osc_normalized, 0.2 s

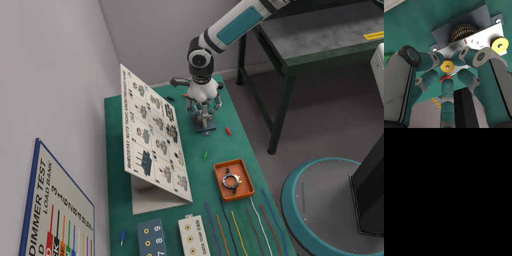R 687 34 103, 0 0 -100, -85 -53 0, 28, tips 0 -22 146, 21 -7 147, 13 17 147, -14 18 146, -22 -7 146. Camera 555 717 884, 16 -60 -78, -98 -17 -7

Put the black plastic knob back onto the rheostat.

[-0.024, -0.158, 0.090, -0.002, -0.002, 0.149, 0.65, 0.000, 0.000, 0.000, 0.000, 0.000, 0.000, 0.000, 0.000, 0.000, 0.000, 0.000, 0.000, 0.000, 0.000, 0.000]
